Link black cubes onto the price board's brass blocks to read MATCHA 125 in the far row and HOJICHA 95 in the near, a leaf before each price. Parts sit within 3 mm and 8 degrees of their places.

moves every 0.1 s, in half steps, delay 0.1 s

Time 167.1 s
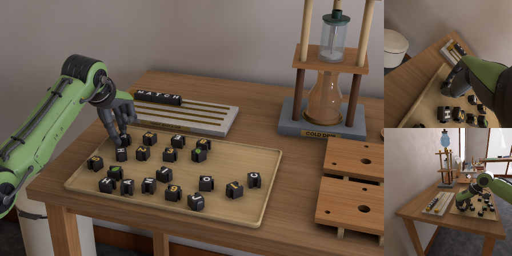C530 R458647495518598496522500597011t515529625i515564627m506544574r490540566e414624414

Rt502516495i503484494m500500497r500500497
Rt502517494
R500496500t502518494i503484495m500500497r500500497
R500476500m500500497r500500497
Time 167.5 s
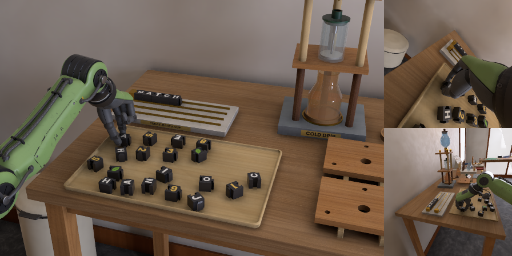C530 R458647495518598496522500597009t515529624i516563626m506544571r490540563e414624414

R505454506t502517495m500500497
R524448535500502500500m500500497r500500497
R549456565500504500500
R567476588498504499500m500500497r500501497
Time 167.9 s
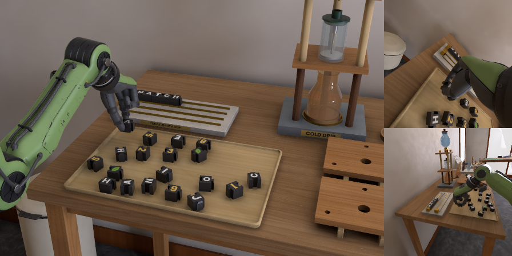C530 R462638500518598496523499597009t515530624i517563626m506544568r490540560e417623419

R575492597498506499500
R578498601m500500497
R577498598501504498500m500500497r500501499
R570500591502504497500
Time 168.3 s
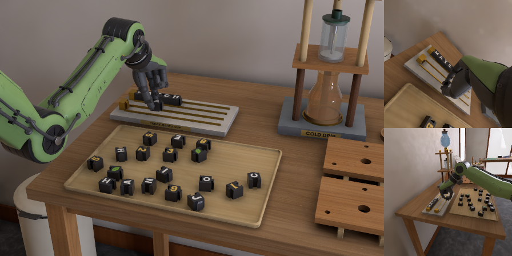C530 R478636521518598494527501596009t515530624i517563626m506544565r490541557e431611437

R563502580
R547506564t503517495m500501499r499501499
R535508547501500498500
R518508526
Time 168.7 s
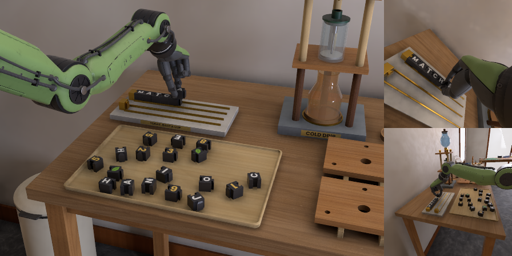C530 R490637537518598494528500596009t516530624i517563626m506545562r490542556e441595451

R507504507
hold
hold
R500500500
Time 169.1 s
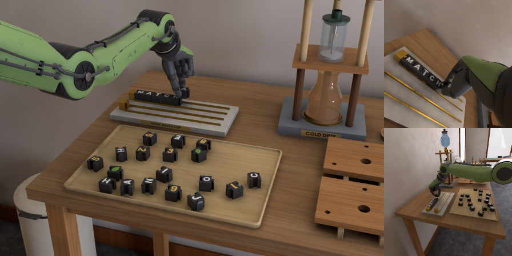C530 R492637539519598494528500596010t516530624i517563626m506545562r489543556e443590454

R503502500502502501500
R506502499500504503500
R503504500
R500506500
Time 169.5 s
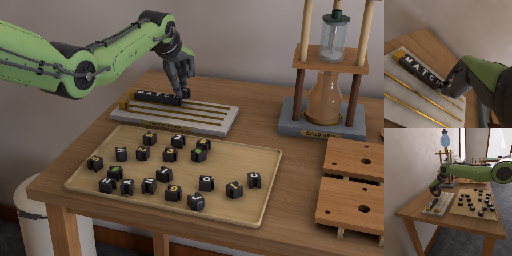C530 R493638538518598494530500595010t516530624i517563626m506545562r489543556e443589454

R500508500
R500510500
R500510500
R498510499
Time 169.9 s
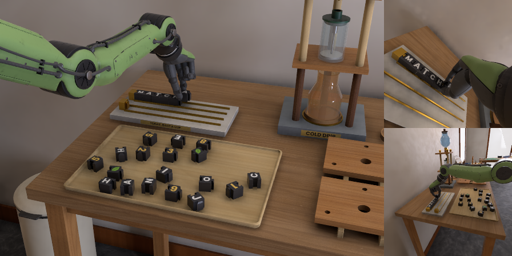C530 R493640539518598494530500595010t516530624i517563626m506545562r489543556e443589454

R497510500
R499510502
R499510502
R499508502
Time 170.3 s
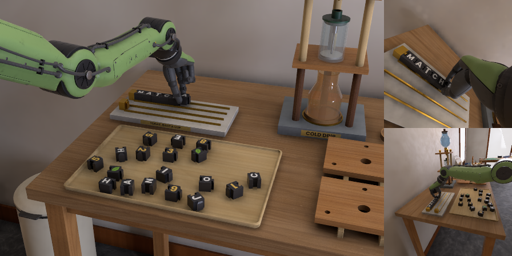C530 R493642539518598494530500595010t516530624i517563626m506545562r489543556e443589454

R497510500
R500508500t502516496
R500506500t501508498i500492498
R500502500t500499500i500501500
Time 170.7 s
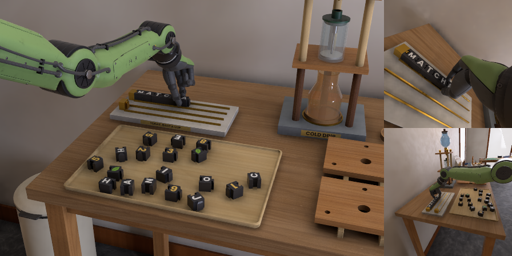C530 R492644539518598494530500595010t516530624i516563626m506545562r489543556e443589454

Rt500498500i500502500
Rt500497500i500503500
Rt500497500i500503500
Rt500496500i500505500m500499503r500499503
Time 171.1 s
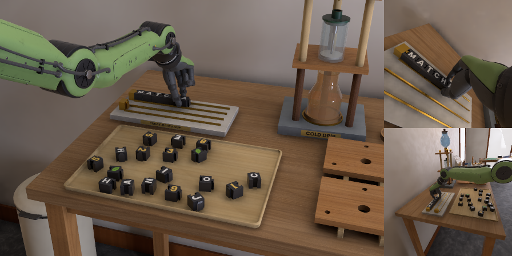C530 R492644539518598494530500595014t516527625i516566626m506545562r489543556e443589454

Rm500498507r501498506
Rt499498500i499502500m500499508r501497507
Rm500499507r500499506
Rm500500505r500500504
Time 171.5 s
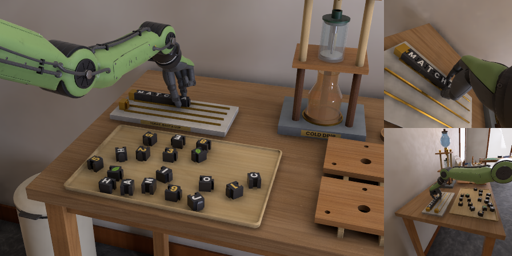C530 R492644539518598494530500595018t516524624i516570626m506543569r490540562e443589454

Rm500500502r500500503
Rm500500502
Rr500500501
hold
Rm500501501
R500486500
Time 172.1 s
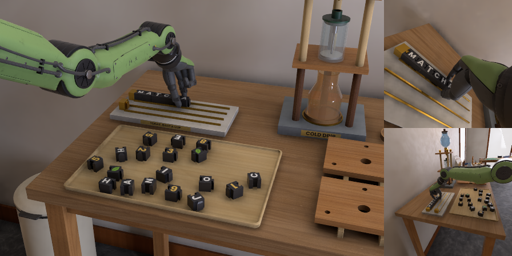C530 R492644539518598494530500595018t515523624i515570626m506543573r490540566e443589454

R500466497
R492460480t500499500i500501500
R480466453496498499500
R470476429492496497500
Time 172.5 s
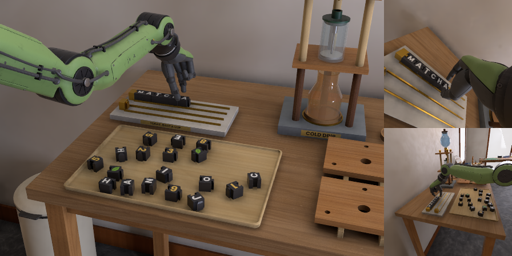C530 R491638536518598494530500595019t515523624i515571626m506544574r490540566e442592453

R463488411492494497500
R456498397490494497500i500500499
R454502393490494497500
R454502393488494496500
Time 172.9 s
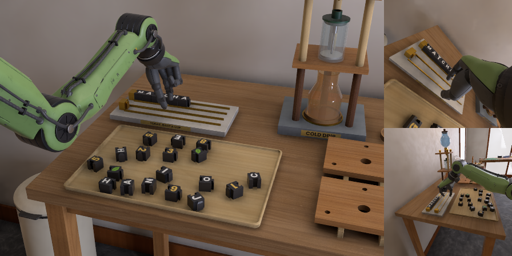C530 R483635516521597489526505596020t515523624i515571625m506544574r490540566e436607439

R454502393488494496500
R454502393488494496500
R454504393488494496500
R454502393488494496500
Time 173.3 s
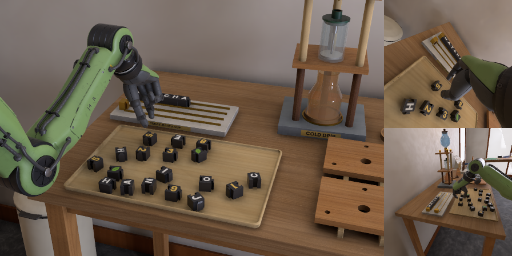C530 R473635493525595484522511597020t515523624i515571625m506544574r490540566e429619423

R454502393488494496500
R457504399490494497500
R461512410491496496500
R468520425492496497500
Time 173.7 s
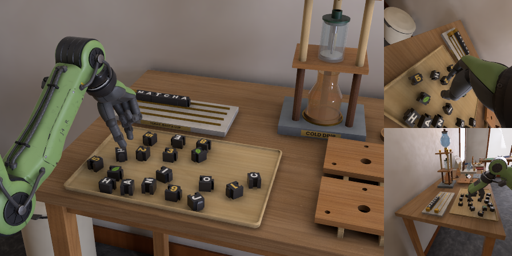C530 R464636471529593478518517597020t515523624i515571625m506544574r490540566e423625406

R479528448494496498500
R486530468496496499500
R493518485
R500506497
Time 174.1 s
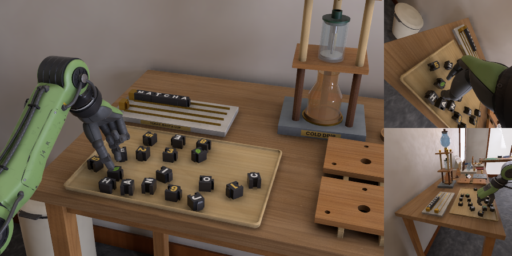C530 R459641461531592476516520597020t515523624i515571625m506544574r490540566e418627393

hold
hold
R498512503500498500500t500501500
R495526506500494500500t500505499i500497500m500500499r500500499
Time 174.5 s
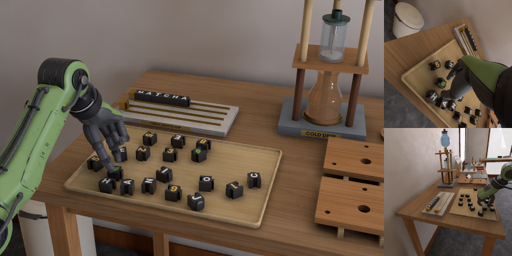C530 R459642461531592476515520597020t515523624i515571625m506544574r490540566e417627392

R495530506t500502500i500498500m500499500r500499500
R498524503t500503500i500498500r500500499
R498514499500498500500t500503500i500498500m500500498r500500498
Rt500504500i499497500m500501500r500501500
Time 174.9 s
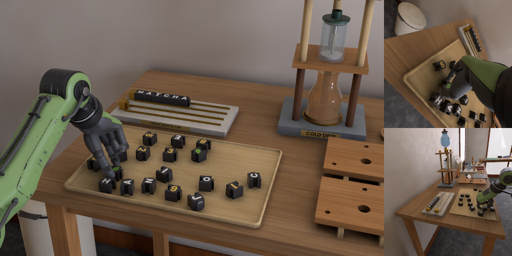C530 R459647462531592476513521597015t515526624i516569625m506543574r490540565e415627391

R500500500500500500500t500504500i500497500r500500501
Rt500504500i500496500m500500502
Rt500501500i500496500
Rt500502499i500498499
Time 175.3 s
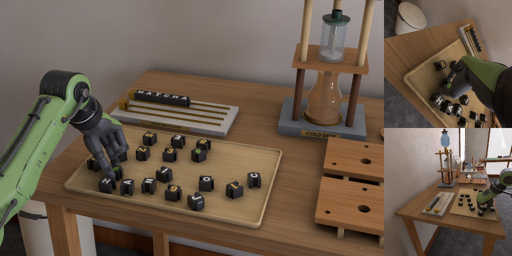C530 R459647462531592476512521597011t515529625i515567625m506544574r490540566e415627390

Rt500503499i500497499m500500497r500500498
R500498500t500506499i500496499r500500497
R500478500m500500497
R502462504500502500500m500500497r500500497
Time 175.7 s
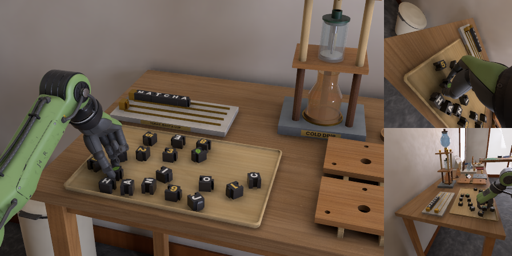C530 R459647462531592476513521597010t515530624i515566625m507544572r490540564e415627390

R510476517t501504499m500500497r500501498
R517504527i501495499r500501498
R513524519
R505530506t500503499i501497499
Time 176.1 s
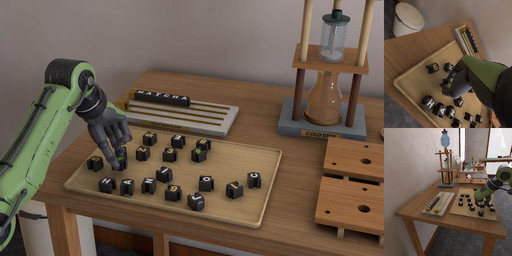C530 R461644466531592476513521597010t515530624i515566625m507544569r490541561e418626395

R500522500t500501500i500499500
Rt500499500i500501500r500500501
Rt500498500i500503500
Rt500498500i500503500
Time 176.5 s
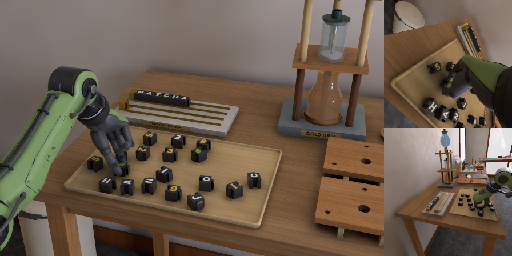C530 R461647466531592476513520597012t515529624i515567625m507544569r490541561e417627394

hold
R498500499504498498500t500496500i499505500
R498500496521498488500t500497500i499506500
R497498493537498480500i499506500
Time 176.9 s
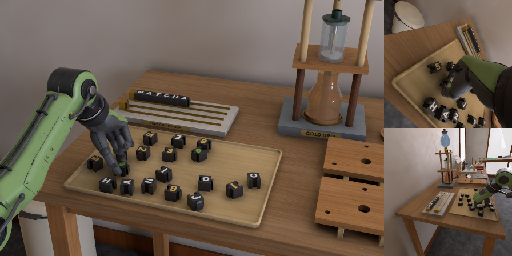C530 R461647466533592479513517598016t515526624i515570625m507544569r490541562e417627394

R496496492531500485500t500497500i500501500m500500503r500499501
Ri500498500m500500504r500499503
Rm500500504r500499503
Rr500500503
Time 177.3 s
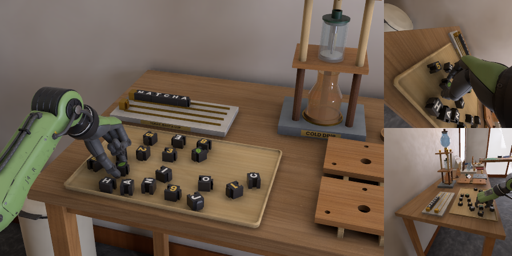C530 R461647465541591495514500599020t515523624i515573625m507543572r490540564e412626382

Rm500500502
hold
hold
R500500500
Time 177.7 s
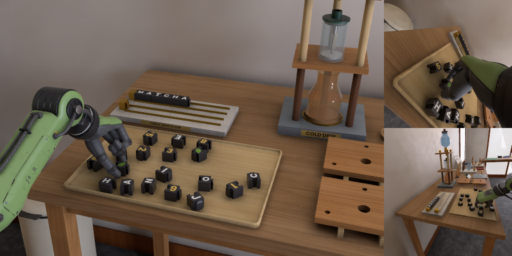C530 R461647465541591495513500599020t515522624i515572625m507543574r490540566e412626382

hold
hold
R499500502
R500500503t500504500i500497500
Rt500505500i500496500
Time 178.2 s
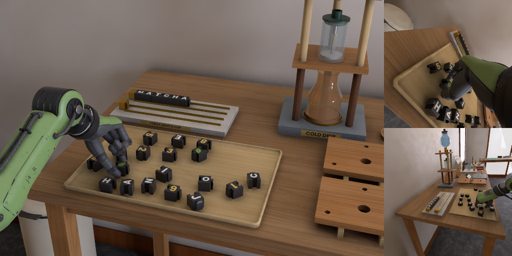C530 R461647465540591495513500599020t515522624i515572625m507543574r490540566e412626382

Rt500505500i500496500
Rt500504500i500496500
Rt500504500i500496500
Rt500504500i500496500
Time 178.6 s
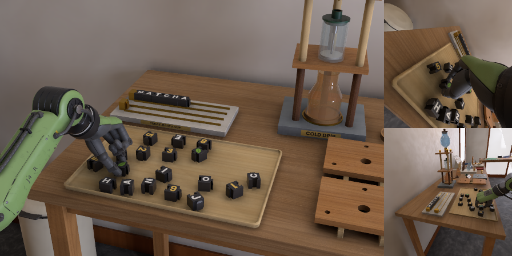C530 R461647466540591495513500599012t515528624i515567625m507543574r490540566e412626382

Rt500504500i501496500
Rt500502499i500497499
R500500500500504503500t501503499i501496499m500500498r500500498
R502500501502518514500t500505499i500494499m500500497r500500497
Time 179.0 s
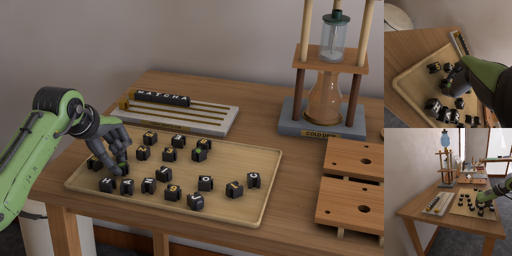C530 R461647466540591495514500599010t515529625i515566625m507543574r490540566e412626382

R505500504505532524500i501495499m500500497
R506500502507536525500m500500497r500500497
R504500501508534523500t501504499i501497499
R503500500505522514500t501501500i500499500m500500501r500500501
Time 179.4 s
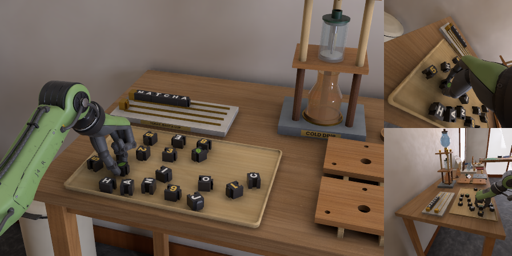C530 R461647466524597492535499594010t514530625i515565625m507543570r490540562e415626385

R501500498501508506500t501499500i500501500
Rt500497500i499502500
Rt500496500i499503500
Ri500503500
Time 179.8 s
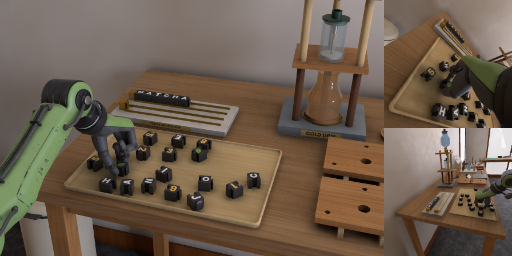C530 R461647466519598491542500591012t515528625i515567625m507543571r490540563e417626385

Rt500497500i500502500m500500501r500500501
Rt500499500m500500502r500500502
Rt500498500i500501500
R495500504500496500500m499500502
R489498505500494500500r500500501
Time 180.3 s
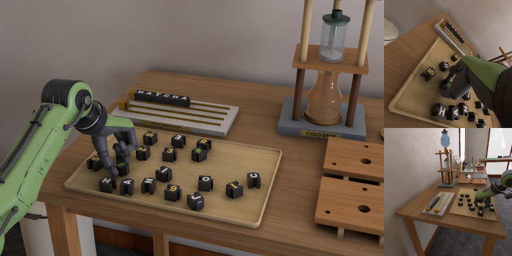C530 R462647466519598491541500591017t515525625i515569625m507543573r490540565e417626385

hold
hold
hold
hold
hold
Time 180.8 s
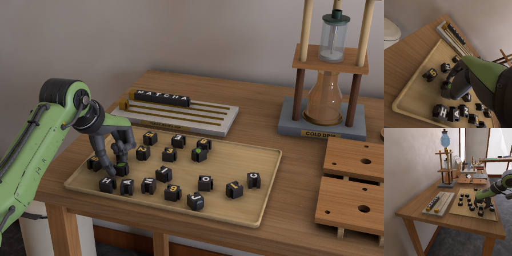C530 R460647466519598492539500592018t515524625i515570625m506543574r490540566e415626386

hold
R500500503
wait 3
Rt501506500i500495500
hold
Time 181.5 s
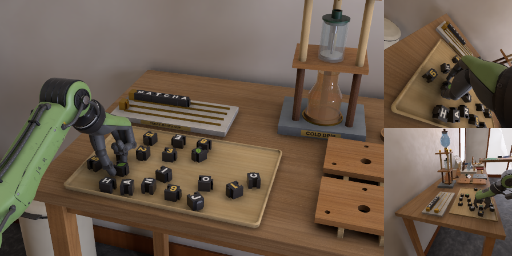C530 R460647467519598492539500592018t515524625i515570625m506543574r490540566e415626386

Rt501506500i500495500
Rt500505500i500495500
Rt500501500i500498500
Rt500506498i501493498m500500499r500500499
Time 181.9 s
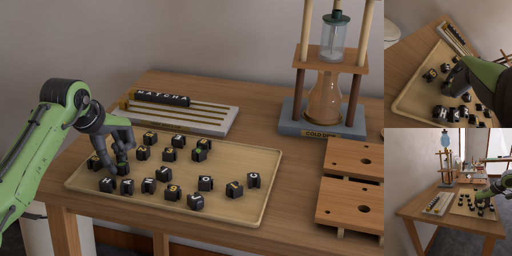C530 R460647467519598492539500592010t515529625i515566626m506543574r490540566e415626386

Rt501512496i502487496m500500497r500500497
Rt501516495i502484495
R500488500i502486495m500500497r500500497
R500464500500502500500t501516495i502485495m500500497r500500497
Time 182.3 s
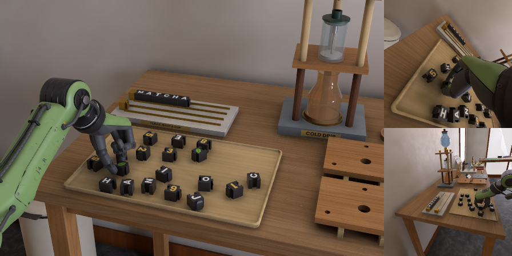C530 R460647467519598492539500592009t515530624i516564625m506543572r490540563e415626386

R510450520m500500497
R527452552t502516495m500500497r500500497
R544464582500498500500
R553482600500496500500m500500497r500501497
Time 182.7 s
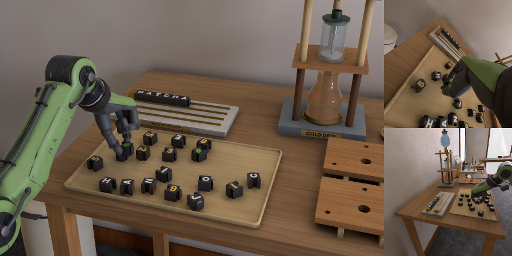C530 R464637474519598492540500592008t515530624i516564625m506544568r490540560e420626395

R557496608500496500500
R559500610500496500500m500500497r500501498
R559500610501496498500
R558500611501496498500m500501498r500501498
